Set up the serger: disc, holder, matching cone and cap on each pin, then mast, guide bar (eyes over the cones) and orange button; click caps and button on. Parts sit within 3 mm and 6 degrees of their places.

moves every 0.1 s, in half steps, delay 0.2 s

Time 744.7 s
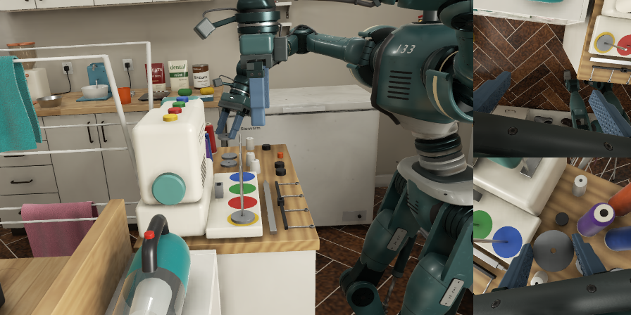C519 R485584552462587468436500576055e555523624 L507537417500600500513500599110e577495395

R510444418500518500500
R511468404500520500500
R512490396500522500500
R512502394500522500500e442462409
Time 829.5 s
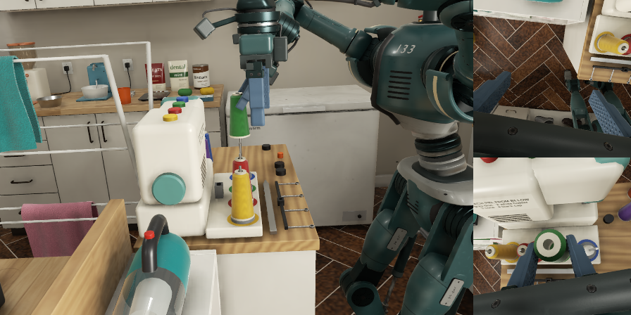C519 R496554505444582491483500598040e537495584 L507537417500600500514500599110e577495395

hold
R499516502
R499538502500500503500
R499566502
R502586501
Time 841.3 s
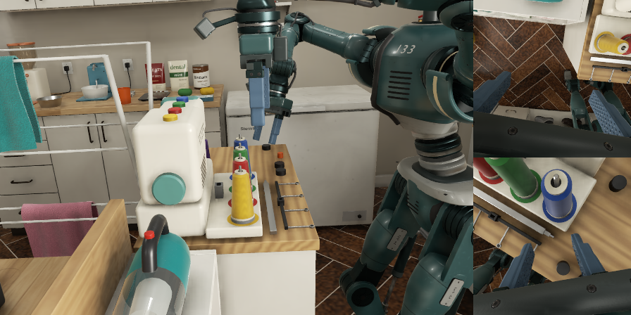C519 R515587534474593474430500571053e550513617 L507537417500600500514500599110e577495395

R520532539504464498500e533540535
R518534541503464500500e536536532
R520536542503464500500e537538530
R521536540504464498500e536534529
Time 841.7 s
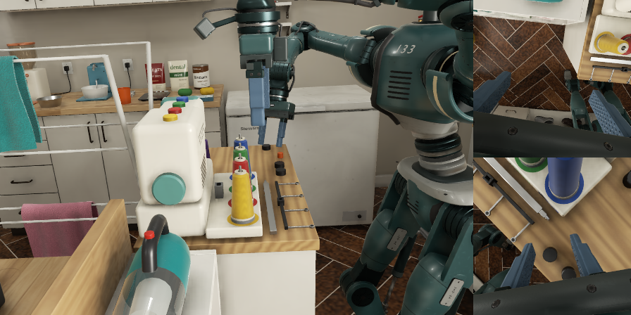C519 R519594543483594470413500550050e557521626 L507537417500600500514500599110e577495395

R521534540504464498500
R520534542503464500500
R518532541503466500500
R517530537503468500500
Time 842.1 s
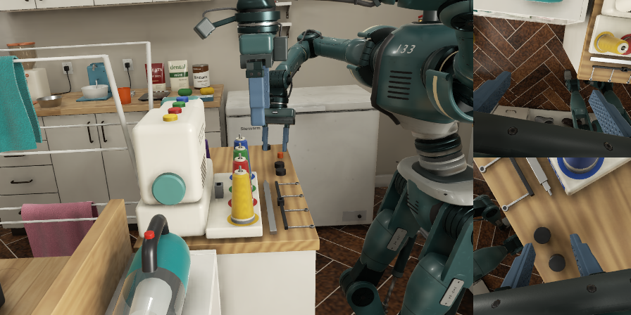C519 R524601551491595468403500526050e564528631 L507537417500600500514500599110e577495395

R513522529503476500500
R508514519501484498500
R504508508501492498500
hold
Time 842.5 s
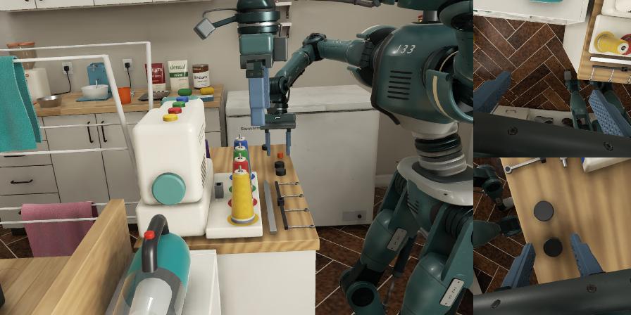C519 R527607559499595469400500504050e570531634 L507537417500600500514500599110e577495395

R500500500
hold
R500502500
R500516500
R502530501
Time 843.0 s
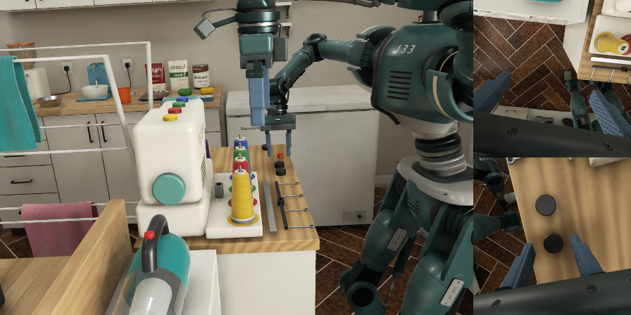C519 R528608560500595469400500500050e570531634 L507537417500600500514500599110e577495395

R502538501
R502538501500498500460
R500524500500498500460
R498508499499500502460
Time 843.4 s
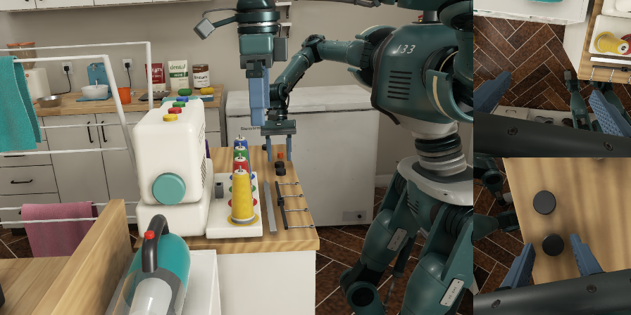C519 R528613560500595469400500500050e568532634 L507537417500600500514500599110e577495395

R500502500500500500463
R500500500500500500500
R500500500
hold
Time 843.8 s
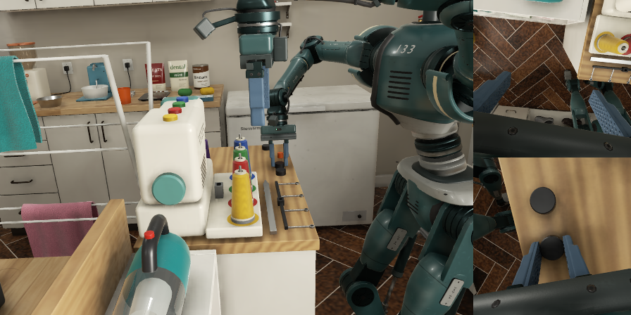C519 R528616560500595469400500499031e567533633 L507537417500600500514500599110e577495395

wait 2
R500486497
R499470492500502500500
R492456468500510500500
R485450439500516500500
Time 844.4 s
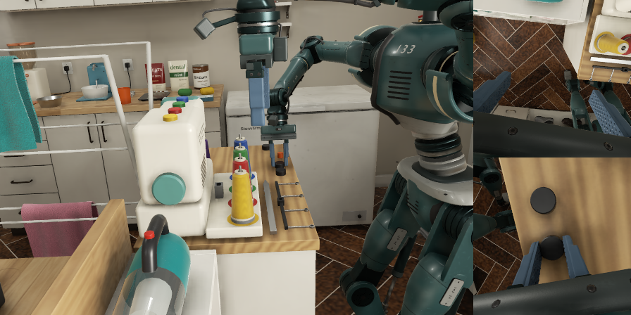C519 R528616560500595469400500499030e567533633 L507537417500600500514500599110e577495395

R480454417500520500500
R478460407500522500500
R479462403500524500500
R477462401499526502500
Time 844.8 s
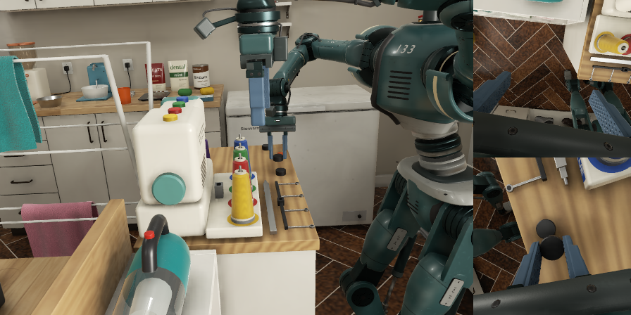C519 R525606549497595469400500510030e560529629 L507537417500600500514500599110e577495395

R477462401499526502500
R477462404498526499500
R477460404498524499500
R479462403500524500500e446468407
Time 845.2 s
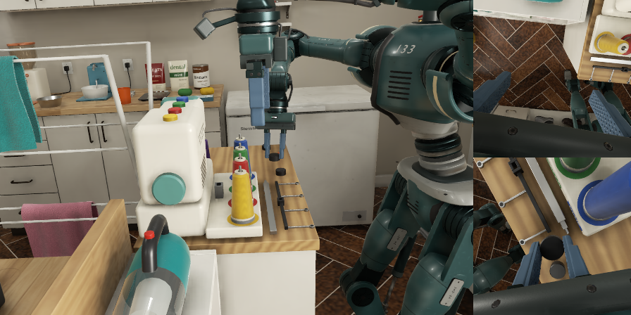C519 R521599531492595471403500525030e543524614 L507537417500600500514501599110e577495395

R479462403499526502500
R477462404499526502500
R477462404500524500500
R477462404500524500500
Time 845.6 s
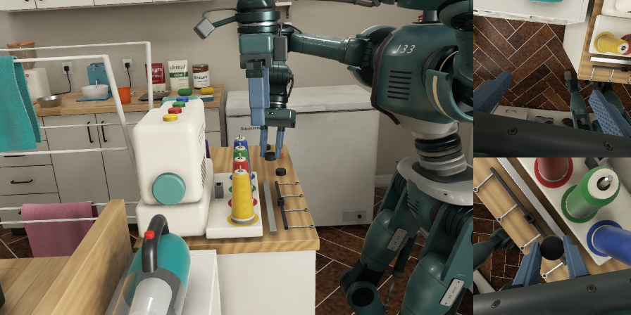C519 R516590507486595473410500544030e532518595 L507537417500600500514501599110e577495395

R477462404499524502500
R479462405499524502500e493476401
R479462405500524500500
R476462406500524500500
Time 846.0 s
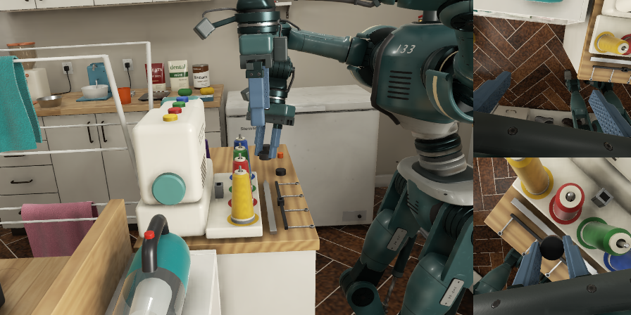C519 R512582487482595476420500560030e527515574 L507537417500600500514501599110e577495395

R463466416499522502500
R449472433499518502500
R449484461497512500500
R456494485
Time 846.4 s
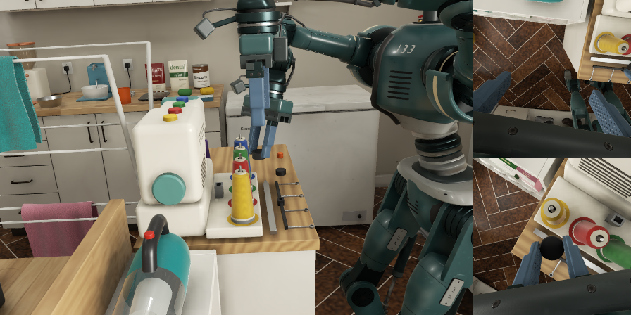C519 R506574467478595480432499573030e528511553 L507537417500600500514500599110e577495395

R470498496
R483500499
hold
hold
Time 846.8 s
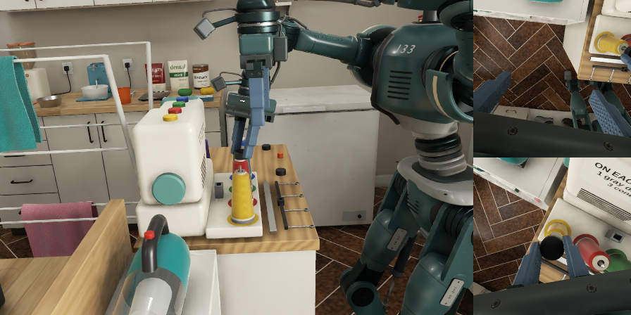C519 R497572462477595480436500577030e529513545 L507537417500600500514501599110e577495395

hold
R500512503502500501500
R500522503
R502526501
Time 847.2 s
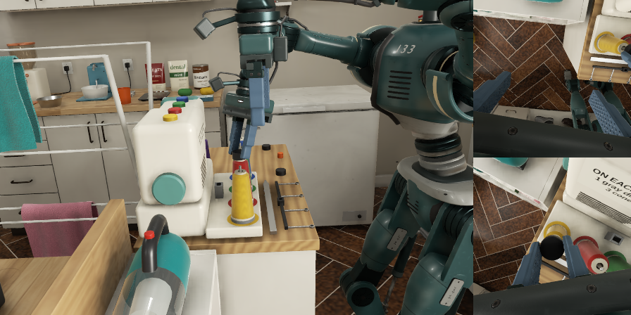C519 R496572462476595480436500576030e529514545 L507537417500600500514500599110e577495395

R500524500
R500528500
R500530500
R498532499501500498500
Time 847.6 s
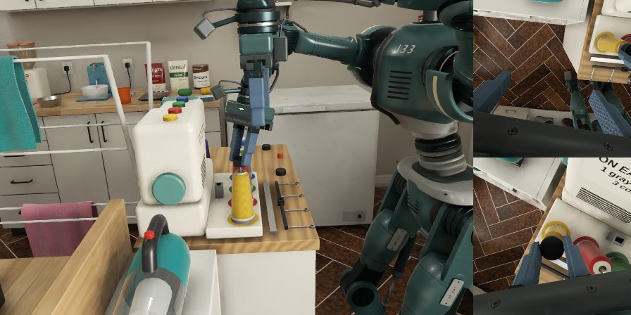C519 R496577462476595481435499576030e528516545 L507537417500600500514500599110e577495395

R497534500
R497536500
hold
hold
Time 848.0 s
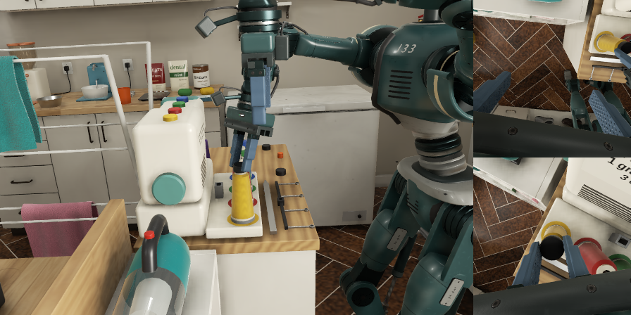C519 R496580462475595480435500576030e528518545 L507537418499600499514501599110e577495395

hold
R499526502
R499516502
R499506502
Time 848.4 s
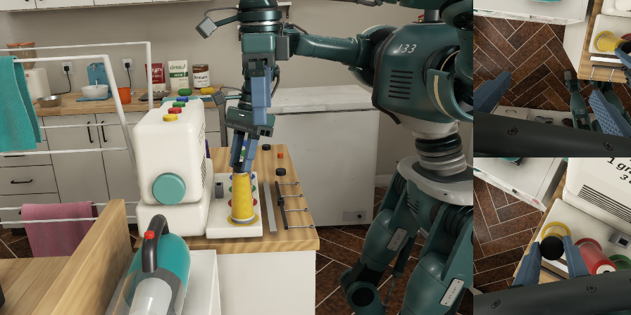C519 R496580462475595480435499576030e528518545 L507537417499600499514501599110e577495395

R500498503
R500496503
hold
hold
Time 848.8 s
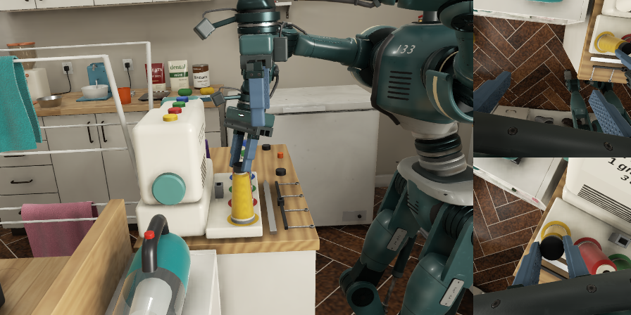C519 R496580462476595480435500576030e528517545 L507537417500600500514500599110e577495395

R500496500500502500520
hold
R502496501
hold
hold
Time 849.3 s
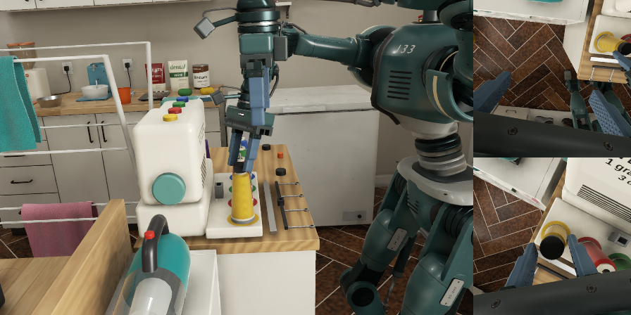C519 R496579462476595481436500577047e528517545 L507537417500600500514500599110e577495395

hold
R503494505
R511486512
R524476530
R538472554500502500500
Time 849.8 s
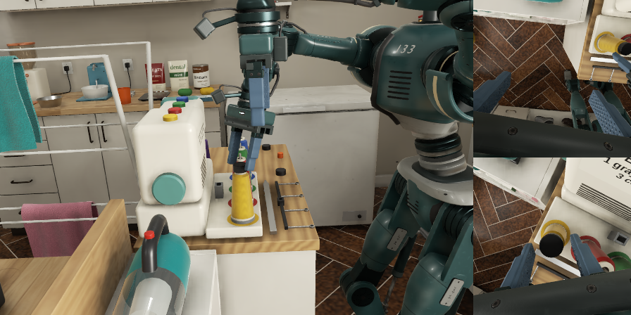C519 R497578463476595481436500577050e528517545 L507537417500600500514500599110e577495395

R543482577500504500500
R539504591500506500500e502476589
R534520600501506498500e505486592
R532528603501506498500e510494593
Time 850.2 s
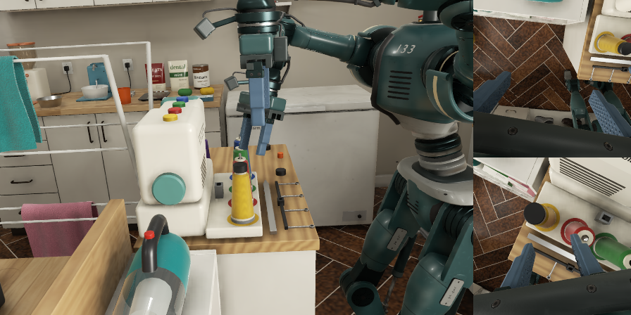C519 R505574475475595481438499578050e527511557 L507537417500600500514500599110e577495395

R530528602501508498500
R533528602501508498500
R532528601500508500500
R532528601500508500500
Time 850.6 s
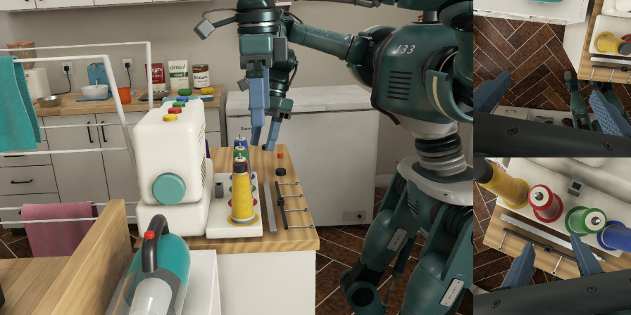C519 R511579497475595482442500581050e529509577 L507537417500600500514500599110e577495395

R530528602501508498500
R528526602501506498500e545516591
R525526603501506498500e555516594
R522528603500508500500e564524593
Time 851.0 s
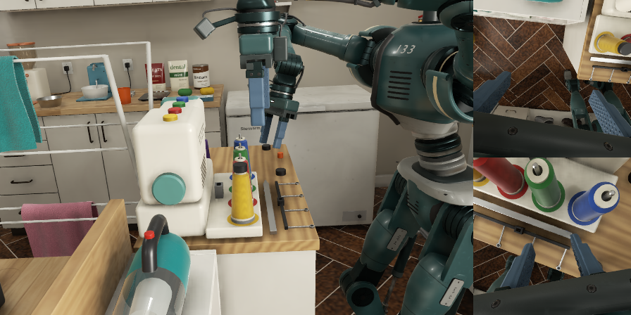C519 R518585519474595484446500584050e535512598 L507537417500600500514500599110e577495395

R518528605500508500500e575534592
R514528607501508498500e584538587
R508528607503508500500e592542580
R501528607503508500500
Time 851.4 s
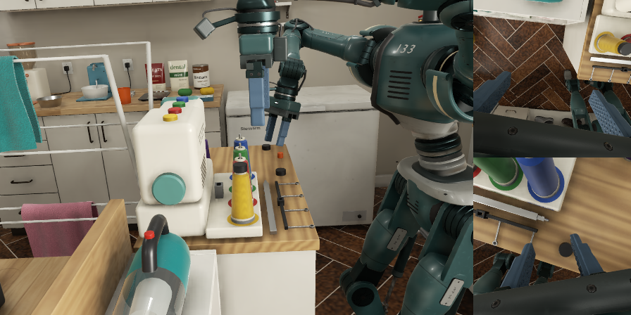C519 R522591541473595484451501587050e549517618 L507537417500600500514500599110e577495395

R498528607500506500500
R497528608500508500500
R497528608503508500500
R495528607503508500500
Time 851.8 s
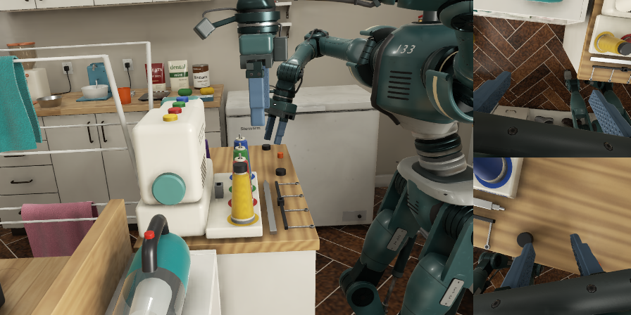C519 R522596563473595486455501589050e570527634 L507537417500600500514500599110e577495395

R494526606500508500500
R495526607500508500500
R496526603503508500500
R496524597503506500500
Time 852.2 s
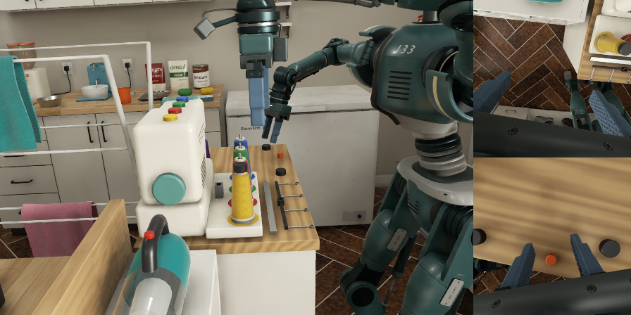C519 R521602586472595488461500592050e591537640 L507537417500600500514500599110e577495395

R496520581500506500500
R498514560
R499510536
R499504514502502501500
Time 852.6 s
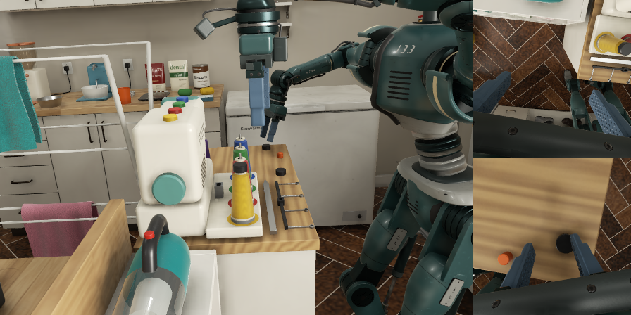C519 R520607605472595489465500594050e602540641 L507537417500600500514500599110e577495395

hold
hold
R500508497
R498518499
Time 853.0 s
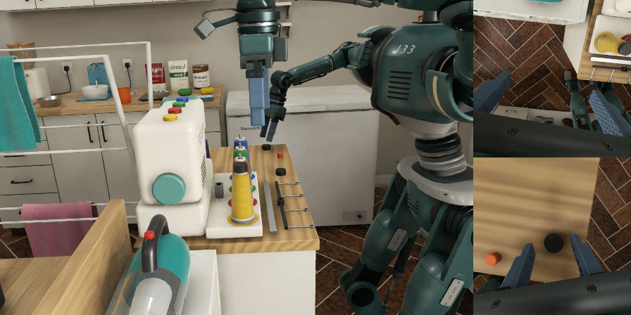C519 R519608608471595490466499594050e604540641 L507537417500600500514500599110e577495395

R500528500498498499500
R500534500
R500532500
R500524500500500500460
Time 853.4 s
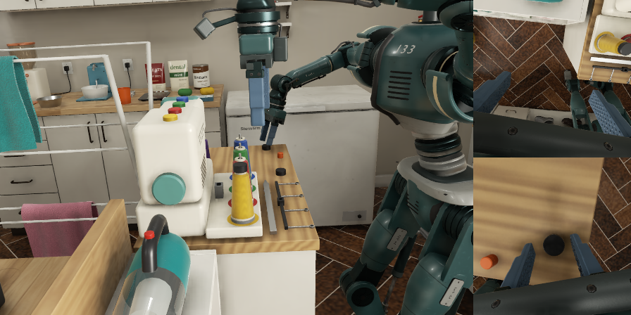C519 R519612608472595489465500594050e603540641 L507537417500600500514500599110e577495395

R502514501500500500460
R500506500500500500460
R500500500500500500461
hold
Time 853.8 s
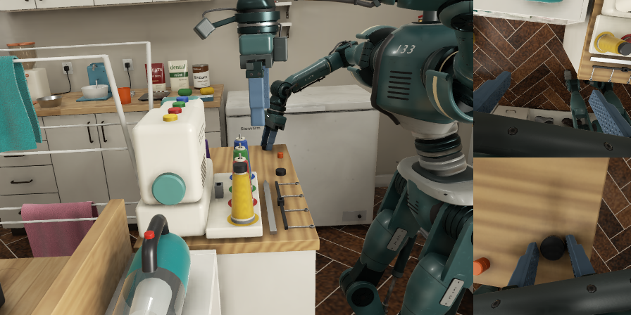C519 R519617608471595489465500594034e601539641 L507537417500600500514500599110e577495395

hold
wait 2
R498484496
R497466487
R494456459500502500500
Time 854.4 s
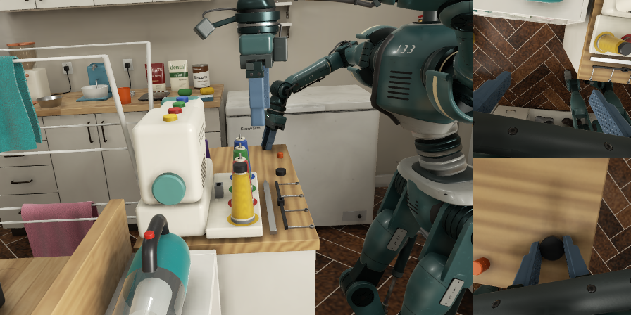C519 R520616608472595489465500594030e601539641 L507537417500600500514500599110e577495395

R492454427500504500500
R487458405500504500500
R486464396500504500500
R487468392500504500500
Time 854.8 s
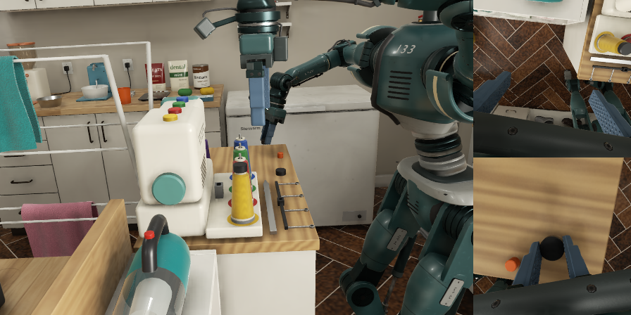C519 R518607597471595490467500594030e598538641 L507537417500600500514500599110e577495395

R489468390500504500500
R486466391500504500500e394466468
R486468391500506500500e392460461
R487468392e392460446
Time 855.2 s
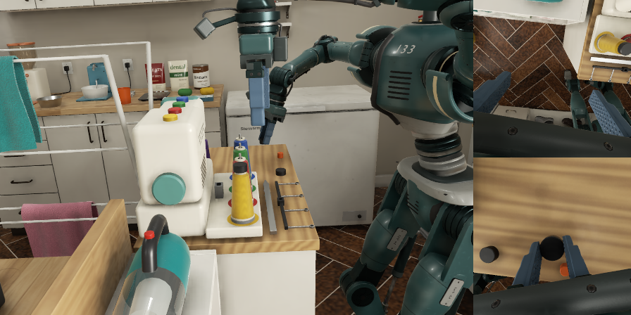C519 R516600574471595491470500595030e580533638 L507537417500600500514501599110e577495395

R487468392497504500500e400462436
R487464392497504500500
R487464392500506500500
R489466390
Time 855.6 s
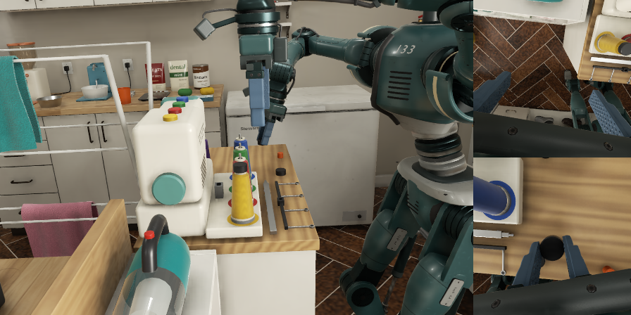C519 R513593551471595492473500596030e557525627 L507538417500600500514500599110e577495395

R486468391500504500500
R487468392497504500500e439468401
R487466392497504500500
R487466392500504500500
